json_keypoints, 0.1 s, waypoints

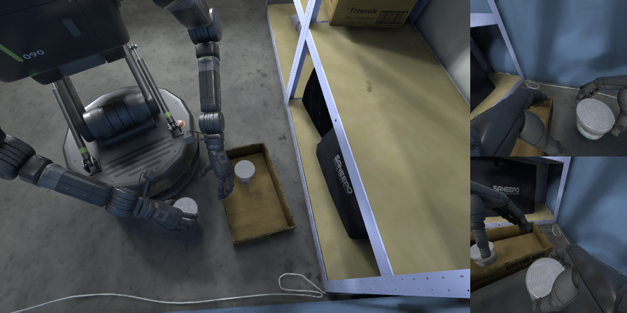R 398 62 211, -20 40 -89, 90 44 0, 84, tips 15 -2 124, 21 98 125, 4 97 125, -12 91 122, -27 93 108. L 380 181 251, 12 -48 -87, -98 -20 -3, 96, tips 15 9 124, 21 -103 125, 4 -103 125, -12 -103 122, -28 -102 104. Camera 700 105 1030, -43 23 -87, 49 87 -1
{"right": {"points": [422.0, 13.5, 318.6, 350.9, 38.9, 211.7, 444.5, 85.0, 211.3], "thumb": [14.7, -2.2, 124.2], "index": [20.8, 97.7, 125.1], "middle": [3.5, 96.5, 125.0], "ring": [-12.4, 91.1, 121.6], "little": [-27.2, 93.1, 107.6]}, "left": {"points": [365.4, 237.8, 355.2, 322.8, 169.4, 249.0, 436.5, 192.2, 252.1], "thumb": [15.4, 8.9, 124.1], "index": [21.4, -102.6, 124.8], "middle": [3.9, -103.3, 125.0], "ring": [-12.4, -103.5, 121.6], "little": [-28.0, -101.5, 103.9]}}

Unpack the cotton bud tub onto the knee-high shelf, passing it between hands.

{"right": {"points": [450.2, 78.5, 373.6, 383.3, 101.3, 266.7, 460.6, 147.9, 266.4], "thumb": [15.5, 11.3, 125.3], "index": [20.6, 88.0, 125.9], "middle": [3.9, 92.6, 124.9], "ring": [-12.4, 91.5, 121.6], "little": [-27.2, 93.0, 107.7]}, "left": {"points": [334.8, 308.4, 353.4, 313.6, 221.4, 254.8, 420.1, 265.7, 260.5], "thumb": [15.4, 8.9, 124.2], "index": [21.3, -102.8, 124.8], "middle": [3.9, -103.8, 124.9], "ring": [-12.4, -103.7, 121.6], "little": [-28.1, -102.5, 103.3]}}
